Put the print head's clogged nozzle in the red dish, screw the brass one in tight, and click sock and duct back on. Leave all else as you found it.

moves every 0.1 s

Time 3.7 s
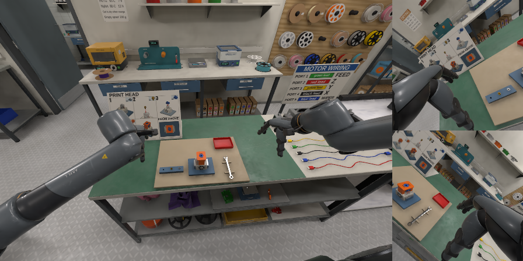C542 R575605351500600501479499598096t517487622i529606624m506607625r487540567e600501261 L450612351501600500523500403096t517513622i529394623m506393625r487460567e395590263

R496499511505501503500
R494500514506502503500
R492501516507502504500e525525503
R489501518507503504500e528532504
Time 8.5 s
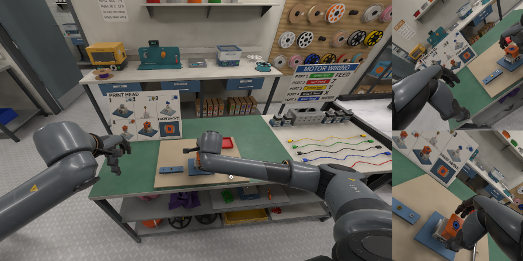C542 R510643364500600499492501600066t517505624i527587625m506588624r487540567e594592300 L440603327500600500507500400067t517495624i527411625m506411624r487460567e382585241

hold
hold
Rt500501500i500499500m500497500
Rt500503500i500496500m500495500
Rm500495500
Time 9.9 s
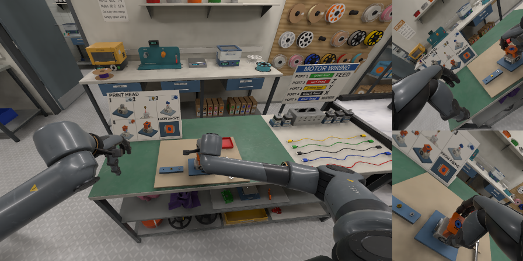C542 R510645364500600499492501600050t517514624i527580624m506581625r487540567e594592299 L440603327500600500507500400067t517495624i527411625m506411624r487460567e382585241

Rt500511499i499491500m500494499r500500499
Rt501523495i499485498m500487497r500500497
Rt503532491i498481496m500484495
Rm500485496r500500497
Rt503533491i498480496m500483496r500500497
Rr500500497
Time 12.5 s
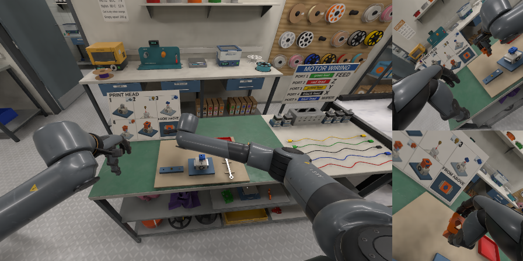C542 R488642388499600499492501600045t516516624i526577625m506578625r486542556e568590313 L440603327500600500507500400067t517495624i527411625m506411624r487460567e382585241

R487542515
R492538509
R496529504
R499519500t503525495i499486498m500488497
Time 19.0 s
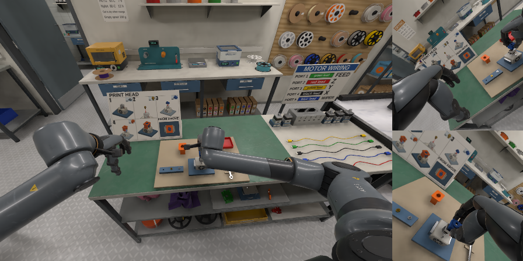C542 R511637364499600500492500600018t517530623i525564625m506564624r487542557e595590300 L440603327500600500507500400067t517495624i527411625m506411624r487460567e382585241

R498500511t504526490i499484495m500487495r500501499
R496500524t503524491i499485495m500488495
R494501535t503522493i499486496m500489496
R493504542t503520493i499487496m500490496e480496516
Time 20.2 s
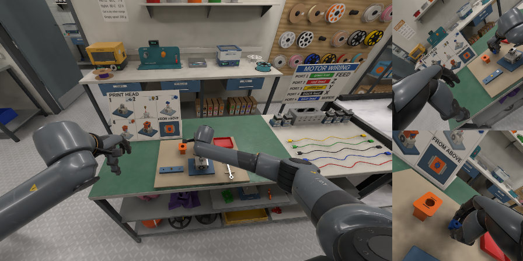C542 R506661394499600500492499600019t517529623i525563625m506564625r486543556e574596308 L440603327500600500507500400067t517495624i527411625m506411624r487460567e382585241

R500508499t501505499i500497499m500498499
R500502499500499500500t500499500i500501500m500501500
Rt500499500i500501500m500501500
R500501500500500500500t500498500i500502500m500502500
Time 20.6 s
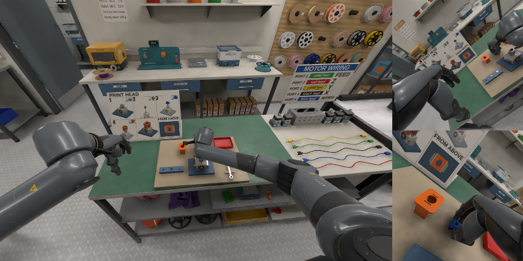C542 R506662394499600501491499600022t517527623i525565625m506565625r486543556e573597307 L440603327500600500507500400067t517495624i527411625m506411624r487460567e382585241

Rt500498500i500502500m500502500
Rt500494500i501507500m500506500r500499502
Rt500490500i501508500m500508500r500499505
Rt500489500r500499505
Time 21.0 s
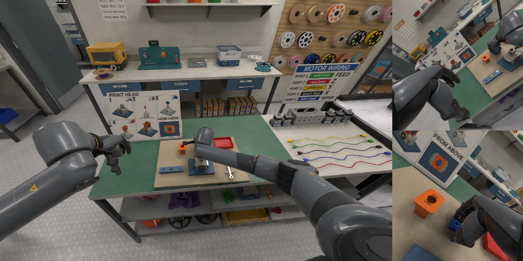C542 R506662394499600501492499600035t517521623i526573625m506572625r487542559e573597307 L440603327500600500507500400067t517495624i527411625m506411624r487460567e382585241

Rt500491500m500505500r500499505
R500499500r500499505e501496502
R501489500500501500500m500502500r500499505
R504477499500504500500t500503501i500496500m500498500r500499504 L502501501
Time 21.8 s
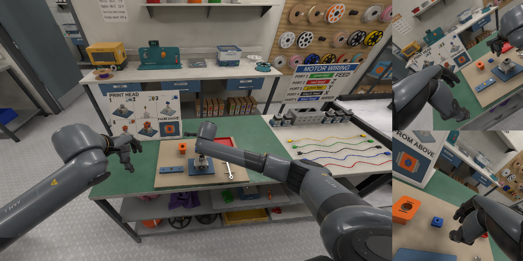C542 R517650390498600501526500596027t517525624i525567625m506569625r487540567e579595306 L449609335518598501507499400068t517495624i527411625m506411624r487460567e385591243

R532486488499530499500t501508498i500495499m500495499r500500499e507500497 L531527529502499479500
R530488486499530499500t500502500i500500499m500498500r500501500e504503496 L532527529502500478500
R529491483499530500500t500504499i500498499m500498500r500500499e502506495 L532527528502500479500
R527493480499530500500t500498500i500502500r500500501e501506495 L532527528503499479500
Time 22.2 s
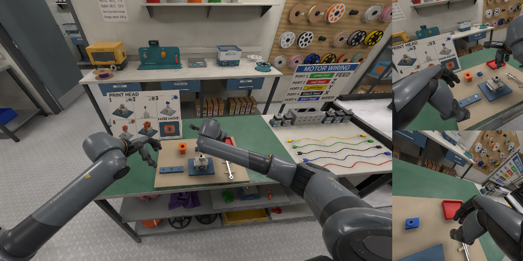C542 R530645383499600501565500576021t517529623i525565624m506567624r487541566e582596304 L464620347548588503507499400068t517495624i527411625m506411624r487460567e395602247

R525497477499530499500 L533528528503499479500
R523499476499530499500 L533528527502499480500
R522503473498530500500m500500501 L534530524502499482500
R519505472499530500500e503504495 L536531520502500485500
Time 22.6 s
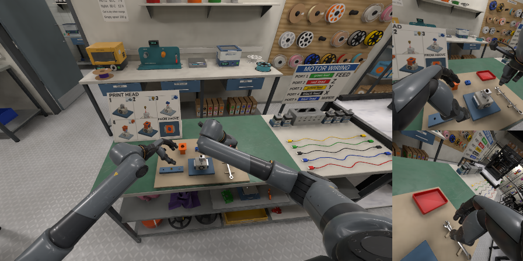C542 R539645372498600501591501540023t517527623i525566624m506567625r487540567e582601300 L479632358570571505508499400068t517495624i527411625m506411624r487460567e407612250

R517510472499529500500e516479509 L537531515502500489500
R517514474499526499500e520468514 L536529510501499493500
R513518482499518499500e511481507 L529523506
R506520491499509500500e501498501 L520516503501499499500
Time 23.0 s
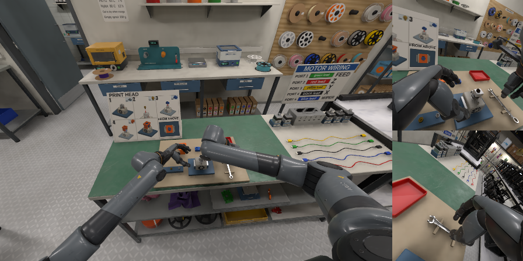C542 R545651363500600501600500510023t517527623i525566624m506567625r487540567e588593303 L493643363576565506508499400068t517495624i527411625m506411624r487460567e418617253

R502513497 L510509500
R500505499499501500500
L499500500500500500500
hold
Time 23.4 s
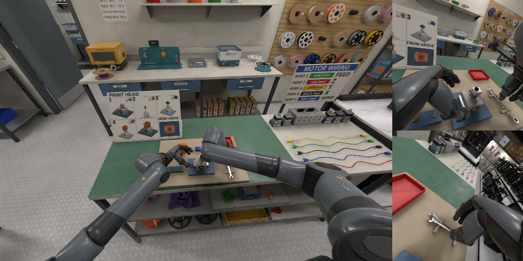C542 R546654363500600500600500508023t517527623i525566624m506567625r487540567e588594303 L494644363576564506508500400068t517495624i527411625m506411624r487460567e421618254

hold
R498508501 L507506501
R497515501 L513513503
R498516500 L517515503
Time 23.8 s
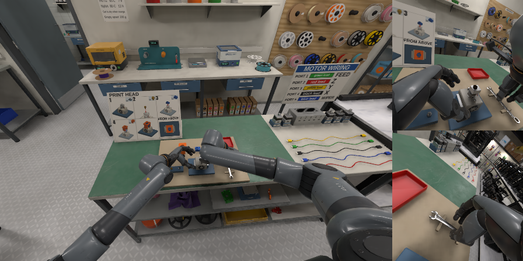C542 R545658363500600500600500508023t517527623i525566624m506567625r487540567e587595303 L498648364576564506508500400068t517495624i527411625m506411624r487460567e424619255

R500514500 L519515502
R500511500 L518514501
R500508499 L515512501
L508507500
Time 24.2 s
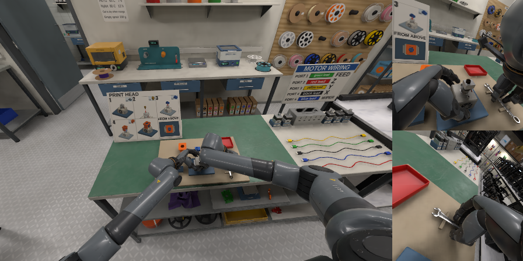C542 R545662363500600500600500508023t517527623i525566624m506567625r487540567e585596302 L505654364576564506508500400068t517495624i527411625m506411624r487460567e430620256

hold
R500500500
Rt500502500i500499500m500496499 Lt500498500i500502500m500503500
Rt500504500i500496500m500494499 Lt500496500i500504500m500505500
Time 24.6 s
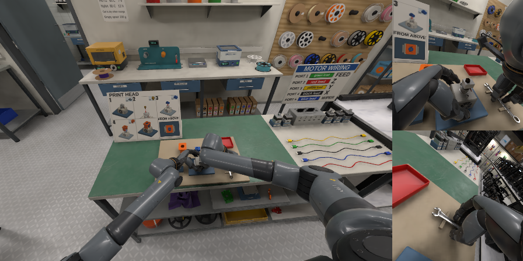C542 R545662363500600500600500508021t517528623i525566624m506565625r487540567e585596302 L505654364576564506508500400066t517495624i527412625m506412624r487460567e431620256

Rm500495500 Lt500496500m500505500
Rt500503500i500496500m500496500 Lt500496500i500504500m500505500
Rt500503500i500496500m500496500 Lt500496500i500504500m500505500
Ri500496500m500495500 Lt500496500i500504500m500505500
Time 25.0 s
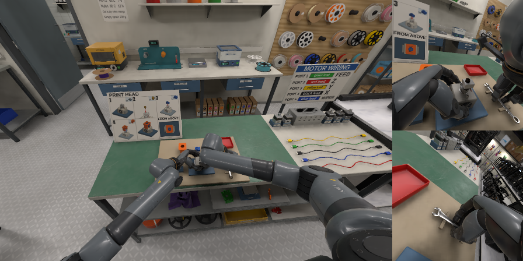C542 R545662363500600500600500508012t517532623i525561624m506559624r487540567e585596302 L505654364576564506508500400056t517490624i527417625m506418625r487460567e431620256

Rt500503500i500496500m500495500 Lt500496500i500504500m500501500
Rt499503500i500496500m500495500 Lt500496500i500505500m500499500
Rt500499500i500496500m500501500 Lt500496500i500500499m500499500
Rt499500500i500499500m500499499 Lt500501500m500501500
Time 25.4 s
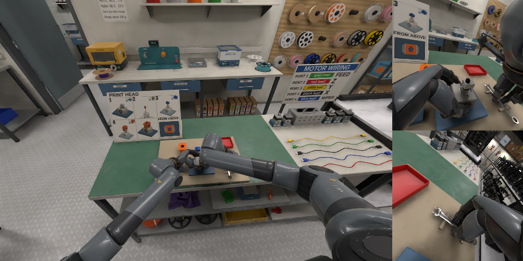C542 R545662363500600500600500508009t517532624i524557625m506557625r487540567e585596302 L505654364576564506508500400052t517487624i527418625m506418625r487460567e431620256

Rt501507498i500498499m500496498r500500499 Lt501487498i499507499m500508498r500500499
Rt501515496i500495498m500492497r500500497 Lt502472494i499516498m500515496r500500497
Rt502520494i499493497m500491496 Lt503462489i498521497m500520495
Rt502518494i499492497r500500497 Lr500500497
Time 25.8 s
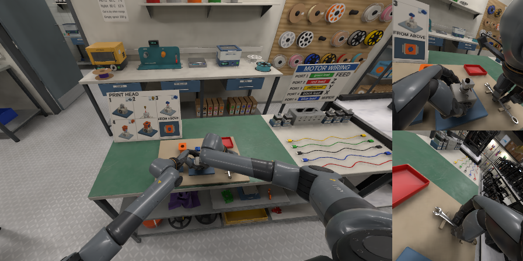C542 R545662363500600500600500508006t517534623i524557624m506556624r487540565e585596302 L505654364576564506508500400048t517484623i527420624m506420624r487460564e431620256

Ri499491497m500491496r500500497 Lt503462489i498521497m500520495r500500497
Rr500500497 Lr500500497
Rr500500497 L500500500t504462488i498521496r500500497
hold
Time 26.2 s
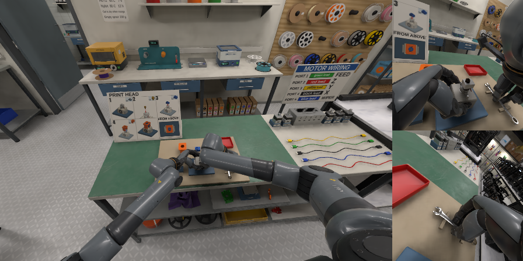C542 R545662363500600500600500508005t517534623i524557625m506556625r487540561e585597302 L505654364576564506509500400047t517484624i527420625m506420624r487460560e431620256

R500495500r500500497 Lr500499497
R500490500
R500488500
R500489500r500501498 Lr500499498
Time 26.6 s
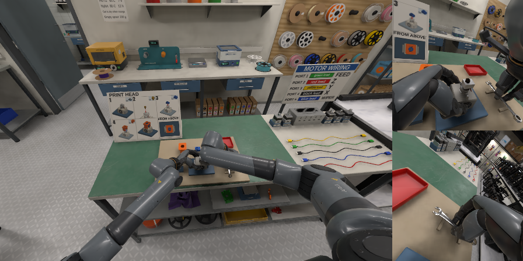C542 R545658363500600500600500508005t517534623i524557625m506556625r487540558e586596302 L505654364576564506508500400047t517484624i527420625m506420624r487459558e431620256

R500493500
hold
Rr500501499
hold
R500499500500499500500
R499493499500494500500
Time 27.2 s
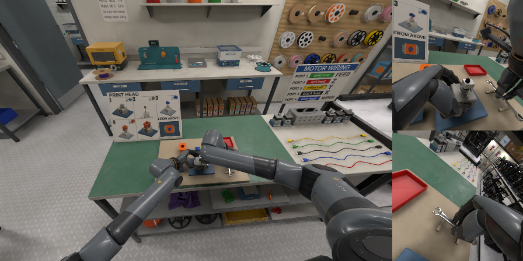C542 R545657363500600500600500508005t517534623i524557625m506556625r487542556e587595302 L505654364576564506508500400047t517484624i527420625m506420624r487458557e431620256

R497486499500488500500
R495480499500481500500e515484501
R494476499501476500500
R493477499501474499500
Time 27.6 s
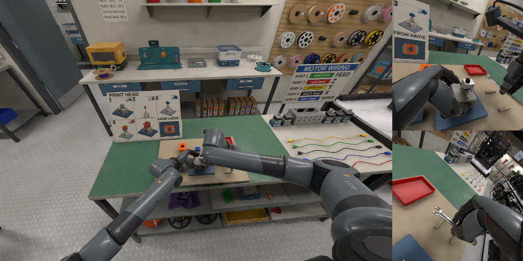C542 R543649363500600500594500534005t517534623i524557625m506556625r487542556e593590302 L505654364576564506508500400047t517484624i527420625m506420624r487458557e431620256

R491482499501473499500
R490487499501473500500
R489490499501473500500
R489493500502473499500e514484496
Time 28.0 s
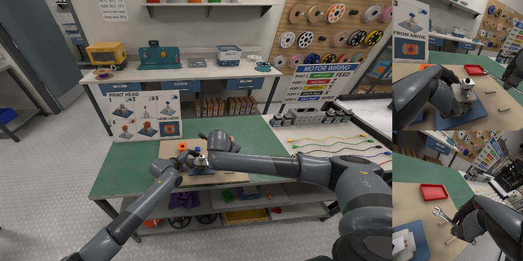C542 R539643362500600501573499569005t517534623i524557625m506556625r487542556e599584300 L505654364576564506508500400047t517484624i527420625m506420624r487458557e431620256

R488494500502473499500
R488495500502473499500
R487497500502473500500
R488499500502474500500
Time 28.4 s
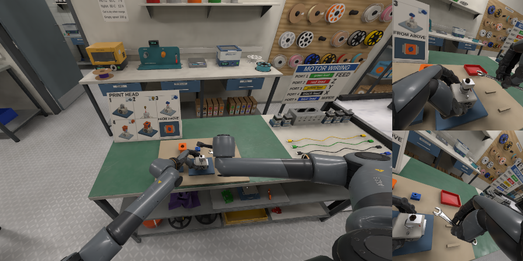C542 R533641362500600504539496592005t517534623i524557625m506555625r487542556e604578298 L505654364576564506508500400047t517484624i527420625m506420624r487458557e431620256

R489500500502476500500
R491500500502481500500
R494500500501487500500
R497500500501493500500e503494499
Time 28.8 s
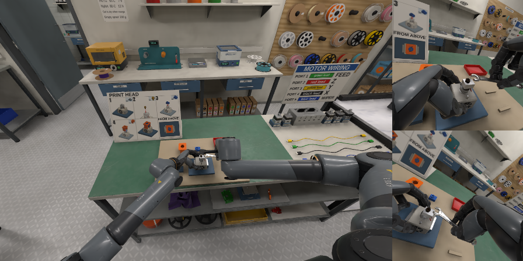C542 R529641362499600506511494599005t517534623i524557625m506555625r487542556e607575296 L505654364576564506508500400047t517484624i527420625m506420624r487458557e431620256

hold
hold
hold
R500503498499503500500
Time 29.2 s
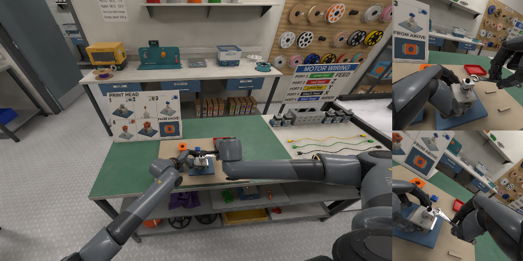C542 R529642363499600507509493599005t517534623i524557625m506555625r487542556e608574296 L505654364576564506508500400047t517484624i527420625m506420624r487458557e431620256

R500505496499505500500
R499504497
hold
R498500499500501500500
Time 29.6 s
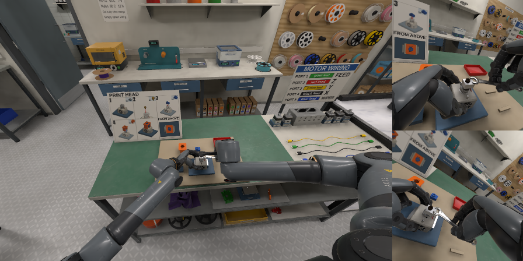C542 R529643362499600506513494599005t517534623i524557625m506555625r487542556e607576297 L505654364576564506508500400047t517484624i527420625m506420624r487458557e431620256

R495500499
R494500500
R494500500
R494500499
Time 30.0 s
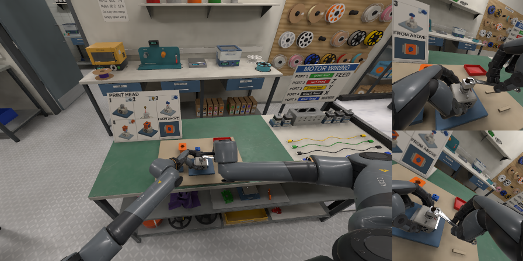C542 R527643361500600506514494599005t517534623i524557625m506556625r487542556e605577298 L505654364576564506508500400047t517484624i527420625m506420624r487458557e431620256

R493500499
hold
hold
R499499500
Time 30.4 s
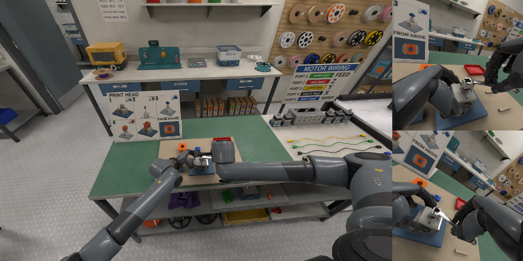C542 R525643361500600506514494599005t517535623i524557625m506556625r487542556e604578298 L505654364576564506509500400047t517484624i527420625m506420624r487458557e431620256

hold
R499500501500498500500
R500500504501492500500
R501500506502486500500
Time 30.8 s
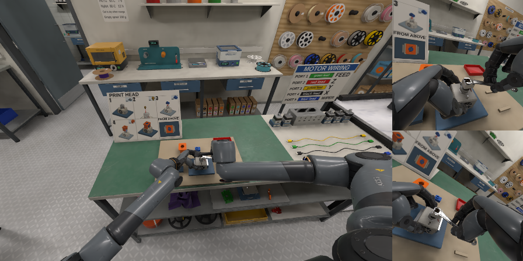C542 R525643362499600507509493599005t517534623i524557625m506556625r487542556e605578298 L505654364576564506508500400047t517484624i527420625m506420624r487458557e431620256

R500500507502484500500
R500500508501484500500
R499499509500485501500
R499499510500486500500
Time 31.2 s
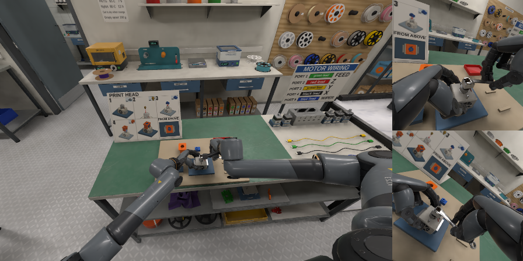C541 R525643365497600507486493599006t518532624i524556624m506553624r487542556e608574297 L505654365576564507509500400047t517484623i527420625m506420624r487458557e431620256

R498499511501486500500
R498499511501485500500e502488502
R497499510500485500500
R496499510500486500500
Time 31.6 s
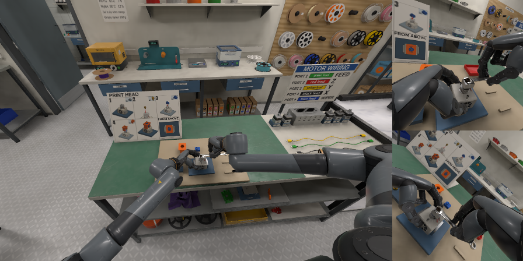C542 R525643368496600506465493593006t518532624i524556624m506553624r487542556e608569297 L505654364576564507509500400047t517484624i527420625m506420624r487458557e431621256

R496499509501486501500
R495500508500485501500
R495500507500485500500
R494500506500485500500
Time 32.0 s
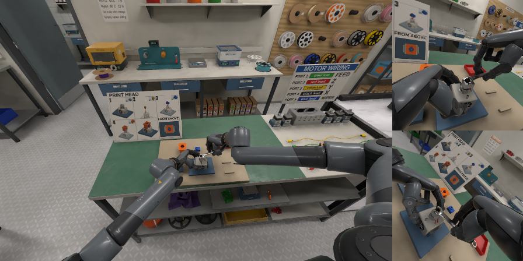C542 R523643372494600506446492584006t517533623i524556624m506554624r487542556e608566299 L505654364576564507509500400047t517484624i527420625m506420624r487458557e431621255

R494500505500485500500
R494499505500486500500
R495499502500492500500
R497500500500497500500
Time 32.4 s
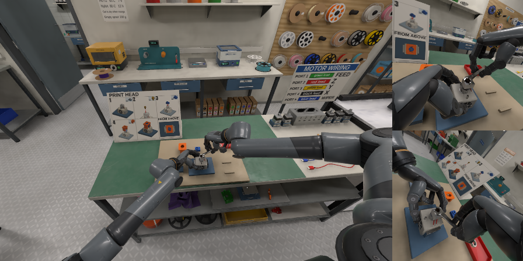C542 R522643374494600505432492573006t517533623i524556624m506554624r487542556e605562302 L505654364576564507509500400047t517484624i527420625m506420624r487458557e431621255

hold
hold
R502500500500503500500
R507499503500506500500
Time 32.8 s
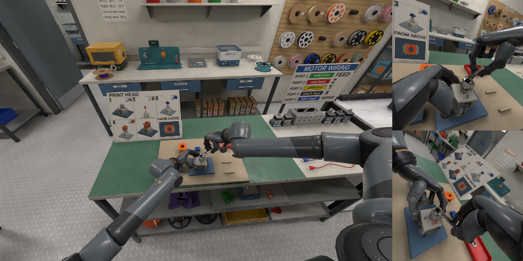C542 R522643374493600505432492573006t517533623i524556624m506554624r487542556e605562302 L505654364576564507509500400047t517484624i527420625m506420624r487458557e431621255

R512496508499508500500
R515493511499510500500 Lt502471493i499516498m500515497r500499500
R514495505499517500500 L500500499500500500500t501490499i500506500m500505500r500499500
R512499497499525500500 Lt500501500i500499500m500499500r500501500
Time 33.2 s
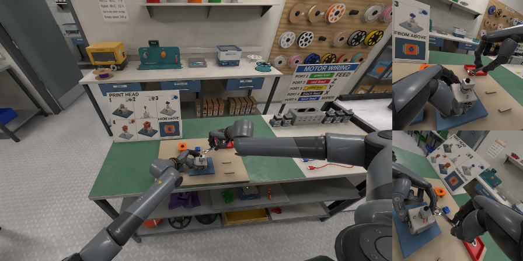C542 R527641377494600505446493584005t517533623i524556624m506554624r487542556e607563300 L505654364576564507509500400048t517485624i527420625m506420625r486457556e431621255

R511501493499530501500 Lt500501500i500499500m500499500r500501500
R510501492499531501500e501512496 Lt500501500i500498500m500498500
R509502491499530500500e498509500 Lt500502500i500498500m500498500
R509502491498530500500 L500500500t500506500i500495500m500495500r500500502
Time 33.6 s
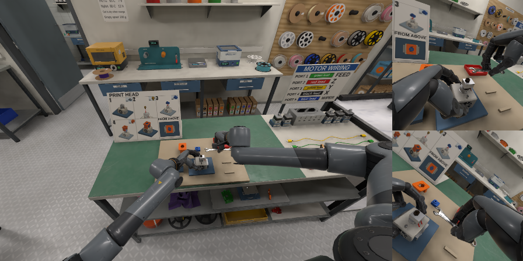C542 R532642374496600505488494599005t517533623i524556624m506554624r487542556e608568297 L505654364576564507509500400053t517487624i527417625m506417625r487458556e431621255

R509503491498530500500 Lt500511500i501489500m500489500r500501505
R510503491498531500500 L498498500t500509500i501492500m500492500r500502506
R509502491498531500500 L490491499t500504500i500497500m500497500r500502506
R509503491498530499500e488511508 L480483498i500503500m500502500r500500505
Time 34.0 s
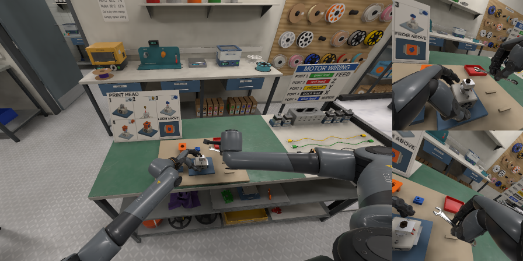C542 R536643370497600504533497594005t517533623i524556624m506554624r487542556e605574299 L503653364576564507509500400072t517496624i528408625m506408625r487460563e429620255

R509503491498530499500e487512508 L469476497r500500504
R509503491498531500500e486512508 L462470496500499500500
R508506491498530500500e485513508 L460467494499499502500
R508507492498530500500 L460466491499500504500
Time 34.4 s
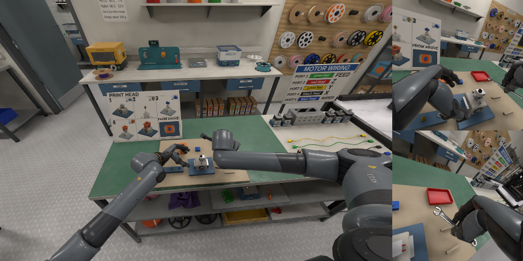C542 R541644367499600503571499571005t517533623i524556624m506554624r487542556e600579302 L489641362575565508510500401069t517496624i527411625m506410625r487460566e418617252

R508509492497530500500 L461467486499500508500
R508512492497530500500 L463468481499500512500e466482490
R507517493498530500500 L465469476499501517500
R505520495499528500500 L466470472498501520500
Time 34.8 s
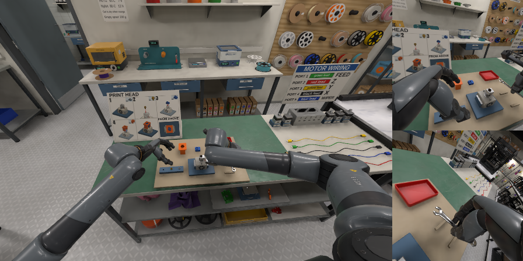C542 R544650364499600501595501533005t517533623i524556624m506554624r487542556e593587303 L472627354563577507510501401069t517496624i527411625m506410625r487460566e403610247

R503522497499523500500 L467471470497501521500
R501520498499516499500 L468472470497501521500
R500512499500508499500 L468472470498501522500
R500503500500502500500e498499502 L468472469498501522500
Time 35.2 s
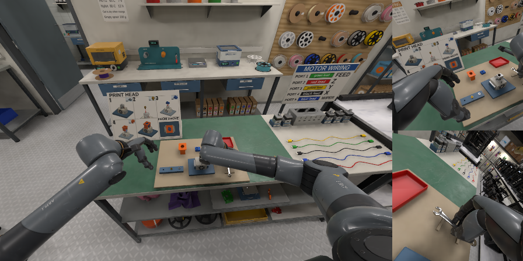C542 R545658363500600500600500508005t517533623i524556624m506554624r487542556e587593304 L457616341536593504509501400068t517496624i527411625m506410625r487460566e392600243

L468472469497501522500
L470474471497501521500
L474478476498501518500
L480484482498501514500
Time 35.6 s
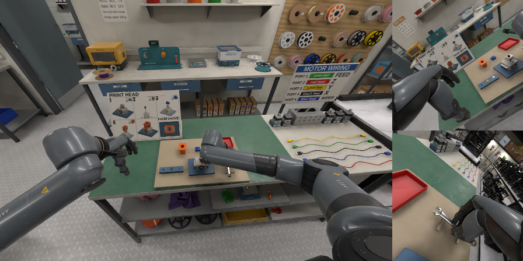C542 R545657363500600500600500508005t517533623i524556624m506554624r487542556e587592304 L443605328507600502508501400068t517496624i527411625m506410625r487460566e383588240

R500500500 L489491490498501508500
hold
hold
hold
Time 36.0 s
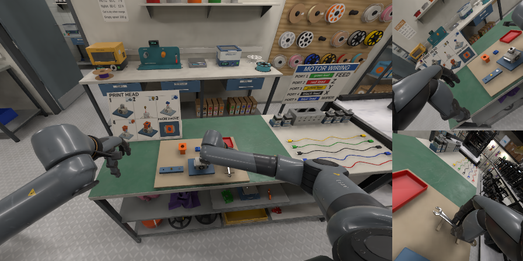C542 R545657363500600500600500508005t517533623i524556624m506554624r487542556e587592304 L440603326500600500507500400068t517496624i527411625m506410625r487460566e382585239

R500506500
R500511500
R500512500
R500509500t501514496i500494498m500495498
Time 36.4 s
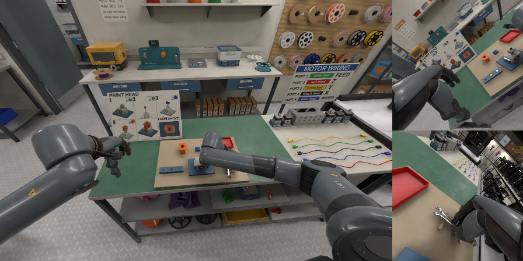C542 R545661363500600500600500508005t517533623i524556624m506554624r487542556e586593304 L440603326500600500507500400068t517496624i527411625m506410625r487460566e382585240

Rt500505499i500498499m500498499
Rt500499500i500501500m500501500
Rt500499500i500501500
Rt500498500i500502500m500502500
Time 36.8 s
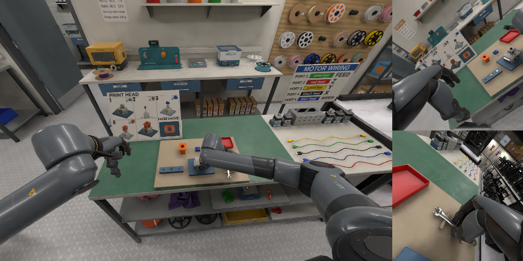C542 R545662363500600500600500508009t517531624i524558625m506556625r487542556e586594304 L440603326500600500507500400068t517496624i527411625m506410625r487460566e382585240

Rt500498500i500502500m500502500
Rt500495500i501506500m500507500r500499502
Rt500493500i501509500m500511500r500499505
Rt500495500r500498507
